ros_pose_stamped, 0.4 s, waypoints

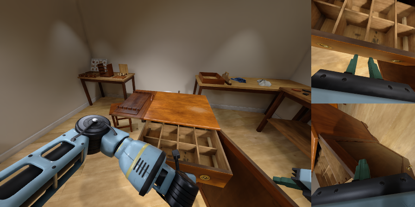R 512 -426 866, 50 36 -79, -33 -76 -56, 0. L 458 -20 853, 62 0 -78, 0 -100 0, 31. Base. Head 13 30. Camera 195 20 1354, 85 19 -50, 22 -98 0
right_pose: {position: {x: 0.5119, y: -0.4265, z: 0.8657}, orientation: {x: -0.916, y: 0.236, z: -0.208, w: 0.250}}
right_gripper: {position: 0.0000}
left_pose: {position: {x: 0.4584, y: -0.0199, z: 0.8530}, orientation: {x: -0.944, y: 0.000, z: -0.329, w: 0.000}}
left_gripper: {position: 0.0308}
base: {forward: 0.0000, left: 0.0000, turn_left: 0.000}
head: {pan: 0.219, tilt: 0.520}

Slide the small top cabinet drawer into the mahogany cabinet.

right_pose: {position: {x: 0.5120, y: -0.4265, z: 0.8658}, orientation: {x: -0.916, y: 0.236, z: -0.208, w: 0.250}}
left_pose: {position: {x: 0.5072, y: -0.0186, z: 0.8534}, orientation: {x: -0.941, y: 0.000, z: -0.340, w: -0.002}}
base: {forward: -0.0004, left: 0.0000, turn_left: 0.000}
